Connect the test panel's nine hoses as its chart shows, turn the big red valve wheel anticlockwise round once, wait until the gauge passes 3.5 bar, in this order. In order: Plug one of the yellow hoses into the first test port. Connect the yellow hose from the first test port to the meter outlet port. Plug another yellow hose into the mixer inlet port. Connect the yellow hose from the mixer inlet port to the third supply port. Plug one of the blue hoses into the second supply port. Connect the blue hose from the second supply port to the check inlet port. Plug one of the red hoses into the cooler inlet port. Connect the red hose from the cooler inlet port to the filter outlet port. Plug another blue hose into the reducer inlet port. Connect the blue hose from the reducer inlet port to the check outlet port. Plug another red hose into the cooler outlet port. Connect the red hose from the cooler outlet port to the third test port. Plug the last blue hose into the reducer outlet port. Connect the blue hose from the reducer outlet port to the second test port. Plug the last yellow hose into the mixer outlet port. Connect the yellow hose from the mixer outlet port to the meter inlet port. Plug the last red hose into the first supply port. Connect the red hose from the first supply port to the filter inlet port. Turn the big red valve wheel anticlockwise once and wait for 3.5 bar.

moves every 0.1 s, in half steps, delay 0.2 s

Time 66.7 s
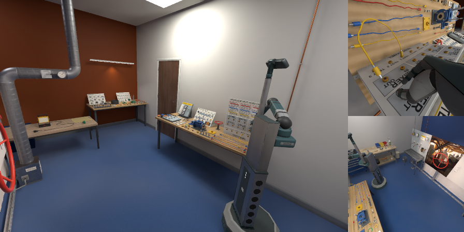C517 R796670722567570525435540564008t517531624i516563626m506545563e765568625

R491502492506504503500m500499503
R497500497501502501500m500497505
Rt499499501m500498505
hold
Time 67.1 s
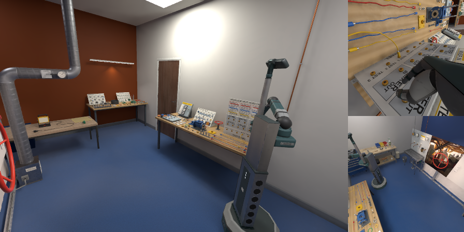C517 R794671720566570526436534569009t516531624i516564626m506544568e764565624

hold
Rm500501502
hold
hold
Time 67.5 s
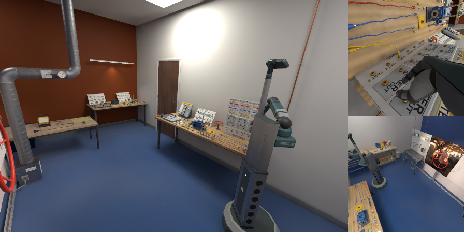C517 R794671720566570526437534569009t515530625i516564626m506543572e764565624

hold
hold
hold
hold
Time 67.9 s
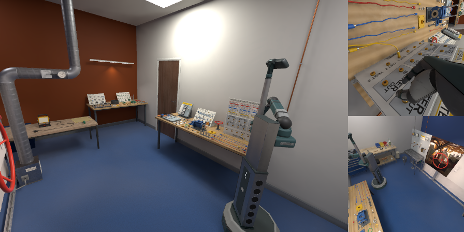C517 R794671720566571526437534569009t515530625i516564626m507543574e764565624

Rt500504500i500496500
Rt500506500i500494500
Rt500506500i500493500
Rt500506500i501493500
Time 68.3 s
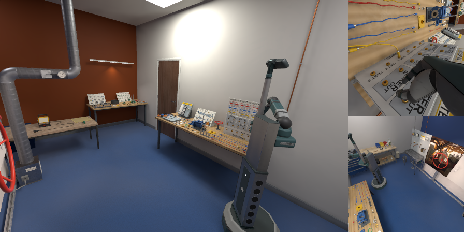C517 R794671720566571526437534569007t515531625i516562626m507544574e764565624

Rt500506500i501493500
Rt500506499i501493499
Ri500495499
Rt500505498i501493498
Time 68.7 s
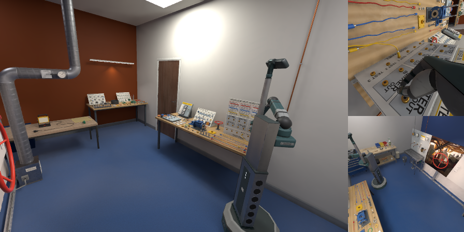C517 R794671720566571526437534569000t515539625i516555626m507544574e764565624

Ri501494498m500500497
hold
Rm500500497
Rt500505499i500499499m500500498
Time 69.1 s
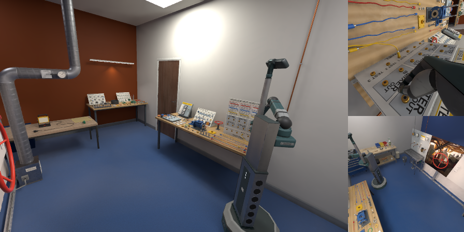C517 R794671720566571526437534569000t515539624i517550625m507544572e764565624

Rm500500499
Rt500505499m500500501
Rt500504499i500501500m500500502
Rm500500502
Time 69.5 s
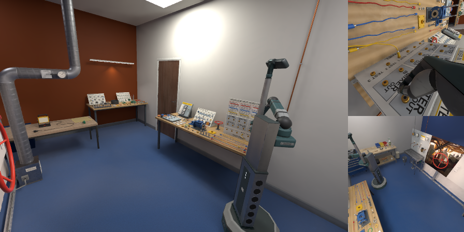C517 R794671720566571526437534569000t515539625i517549625m507544570e764565624

Ri500502500m500500502
hold
hold
Rm500500501
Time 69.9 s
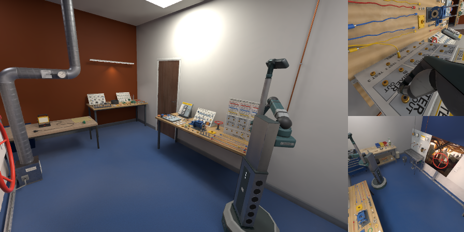C517 R794671720566571526437534569000t515538625i517550625m507544573e764565624

Rt500503499
hold
hold
Rt500504499
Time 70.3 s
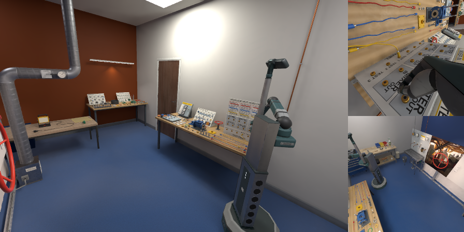C517 R794671720566571526437534569000t515538625i517550625m506543574e764565624

hold
hold
Rt500503499
hold
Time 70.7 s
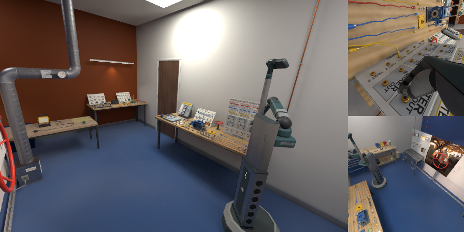C517 R794671720566571526437534569000t515539625i517550625m506543574e764565624

Ri500502500
hold
hold
hold
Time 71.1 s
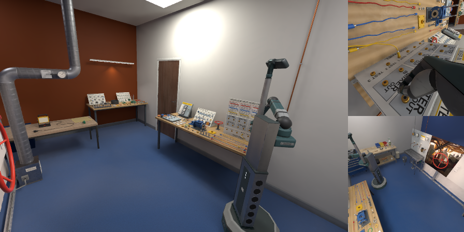C517 R794671720566571526437534569000t515538625i517550625m506543574e764565624

Rm500500499
hold
hold
hold
